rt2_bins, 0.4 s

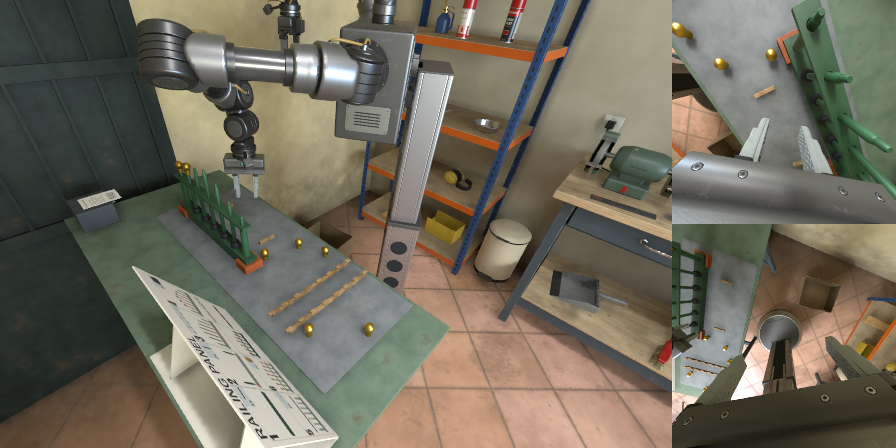R 361 -139 506, 0 0 -100, 0 -100 0, 110. L 379 254 187, 2 5 -100, 94 34 4, 41. Base. Camera -37 1026 710, 14 -79 -60, -98 -21 6

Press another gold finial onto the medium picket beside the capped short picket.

0 128 128 128 128 128 128 0 89 165 88 140 135 15 160 128 128 128
